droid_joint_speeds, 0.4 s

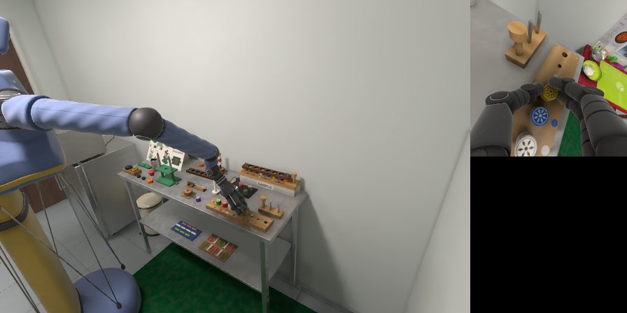R joints 83 50 -123 77 -59 -38 -101, 819 -696 904, 25 -63 -74, -77 -59 25, 14, tips 0 -20 175, 15 8 174, -15 24 179. Torso joints 907. Base. Camera 196 -1515 1702, 53 73 -43, 79 -61 -8

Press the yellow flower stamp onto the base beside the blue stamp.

[0.02, 0.01, 0.00, 0.03, -0.02, -0.01, 0.02, 0.98, 0.000, -0.005, 0.002, 0.000, 0.004, 0.001, 0.000, 0.015, 0.006, 0.002, 0.000, 0.000, 0.000]
